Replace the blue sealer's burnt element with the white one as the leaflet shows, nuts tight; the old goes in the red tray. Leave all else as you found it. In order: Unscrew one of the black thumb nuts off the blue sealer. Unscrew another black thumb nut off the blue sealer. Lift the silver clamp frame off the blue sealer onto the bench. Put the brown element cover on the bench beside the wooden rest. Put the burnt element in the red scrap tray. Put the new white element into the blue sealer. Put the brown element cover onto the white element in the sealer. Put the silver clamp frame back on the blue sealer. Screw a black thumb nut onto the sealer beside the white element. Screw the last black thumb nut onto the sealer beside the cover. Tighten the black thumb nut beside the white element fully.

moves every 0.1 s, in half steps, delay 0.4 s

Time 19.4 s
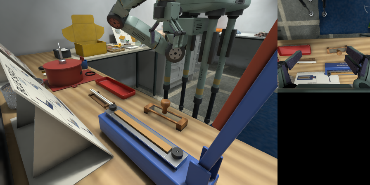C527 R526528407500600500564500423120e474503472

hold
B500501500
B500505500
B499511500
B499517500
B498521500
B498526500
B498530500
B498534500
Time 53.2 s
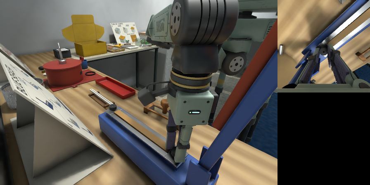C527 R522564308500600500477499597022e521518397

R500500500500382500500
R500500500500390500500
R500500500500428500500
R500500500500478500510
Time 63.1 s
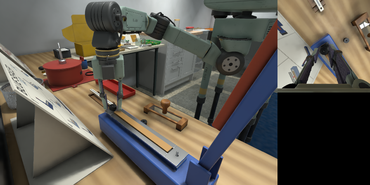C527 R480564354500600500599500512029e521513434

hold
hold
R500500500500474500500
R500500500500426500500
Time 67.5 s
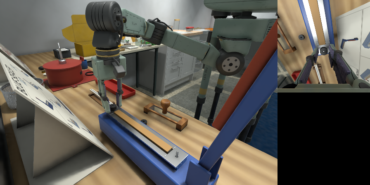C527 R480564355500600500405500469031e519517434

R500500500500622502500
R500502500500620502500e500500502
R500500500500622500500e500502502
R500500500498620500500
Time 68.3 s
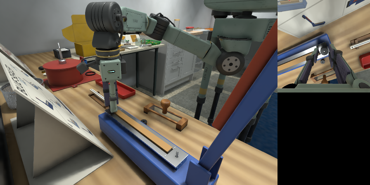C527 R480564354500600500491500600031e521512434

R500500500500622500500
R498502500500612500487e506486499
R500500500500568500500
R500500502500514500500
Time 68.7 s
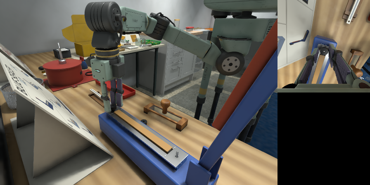C527 R480564354500600500572500570031e521513434

R500500500500452500500
R498500500500406500500
R498500500500382500500
R498500500500380500500
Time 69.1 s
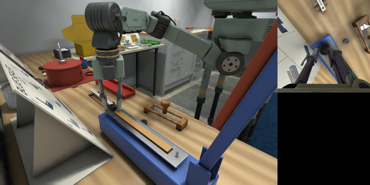C527 R480564354500600500599500514023e522511434

R498500499500378500500
R500500498500380500500
R500500498500378500500
R498500499500380500500
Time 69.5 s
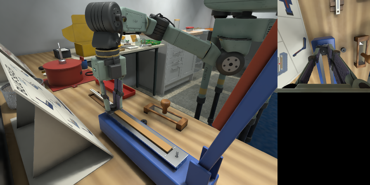C527 R480564354500600500568500573022e520516434

R498500499498378500500
R500500498498378500500
R500500498498376500500
R500500498500376500500
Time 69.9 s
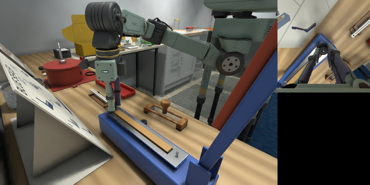C527 R480564355500600501487499599022e518520434

R500500498500378500500e500500500
R500500498500380500500
R500500498500378498500
R500500498500378498500
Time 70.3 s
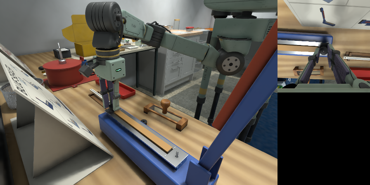C527 R480564355500600501415500552022e517524434

R501500498500380498500e505488503
R501500498500378498500
R502500500500380498500
R502500500500380500500
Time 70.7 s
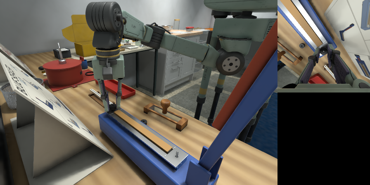C527 R480564355500600501406500467022e517525434

R502500500500380500500e502492501
R502500500500378498500
R500500500501380498500
R500500500502390500500
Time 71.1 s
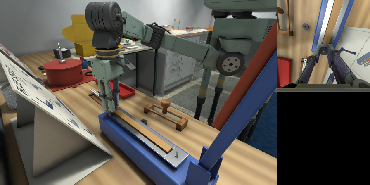C527 R479564355500600500466500406022e517525434

R500500500500428500500
R500500500500474500500
hold
hold
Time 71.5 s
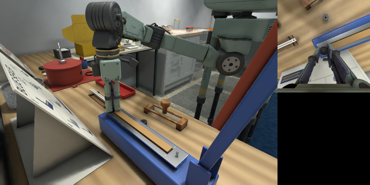C527 R479564355500600500552500415022e516525434

R500500502500550500510
R500500502500600500508
R500500500500622500500
R501500498500622500500e506478500
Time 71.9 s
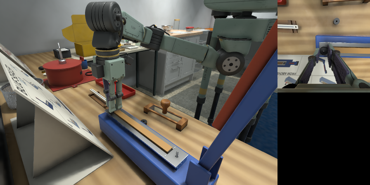C527 R480564354500600500569500427022e516526434

R500500500500622500500
R500498500498618500500
R500500500498620500500
R502500500500618500500
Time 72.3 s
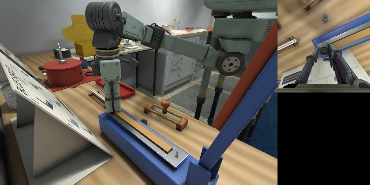C527 R480564355500600500506500400030e517522434

R500500500500620500500
R500498500500622500500
R500500500500622500500
R501500498500620500500e508482500
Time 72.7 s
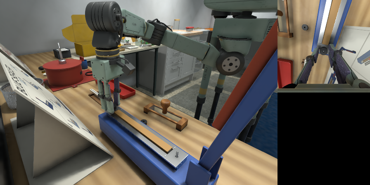C527 R480564355500600500427500432030e519518434

R500500498498620500500e502494501
R500500500500620500500
R500500502500620500500e498504500
R500500500500620502500
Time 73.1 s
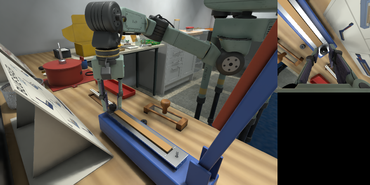C527 R480564355500600501401500514030e520514434

R498502500500620500500e500502500
R500498500500620500500e498506499
R500500500500618500500
R500500500500622500500e498502500
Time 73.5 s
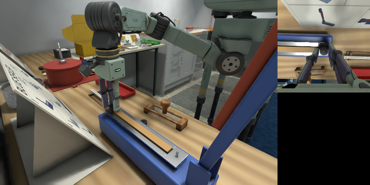C527 R480564354500600500449500586030e521513434

R500500500500622500500
R498502500500622500500e500500500
R498500500500618502500e498506500
R500500500500612500488
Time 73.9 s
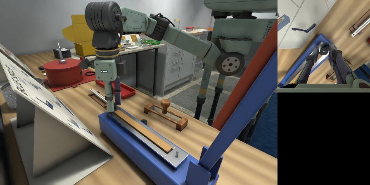C527 R480564354500600500534500594030e521513434

R500500500500570500500
R500498500500514500500
R500500500500452500500
R500500500500404500500
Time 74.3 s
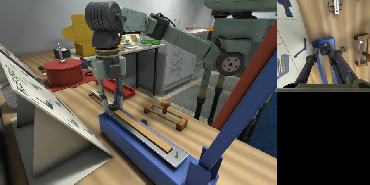C527 R479564354500600500594500533030e521513434

R500500500500386500500
R500500500500382500500
R500500500500380500500
R500500500500380500500
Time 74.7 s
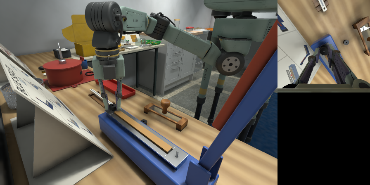C527 R480564355500600500592500538022e520514434

R500500500500378500500
R500500500500378500500e491524496
R500500500500380500500
R500500500500380500500
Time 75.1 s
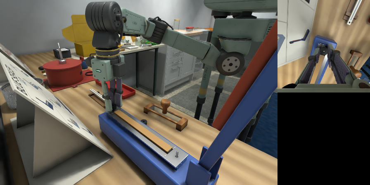C527 R480564354500600500531500595022e519519435

R500500500500380500500
R500500500500378500500e500498500
R500500500500382500500
R500500500500378500500
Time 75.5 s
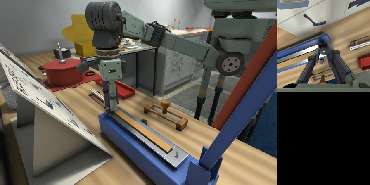C527 R480564354500600500445500584022e517523434

R500500500500378500500e500500498
R500500500500380500500e504486501
R498500500500380500500
R498500500500382500500
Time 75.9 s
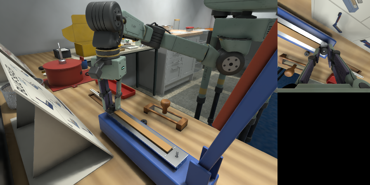C527 R480564355500600500401500510022e517525434

R500500498500382500500e500500500
R500500498500382500500e504486501
R500500498500378500500
R500500498500378500500
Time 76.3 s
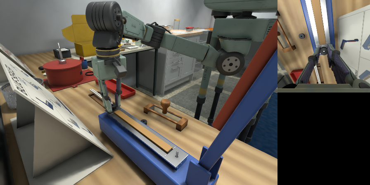C527 R480564355500600500430500429022e517524434

R500500498500378500500
R500500498500388500500
R500500498500428500500
hold
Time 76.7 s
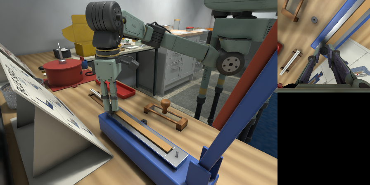C527 R480564355500600500510500401022e517524434

R500500498500496500500
hold
R500500498500508500510
R500500500500550500508
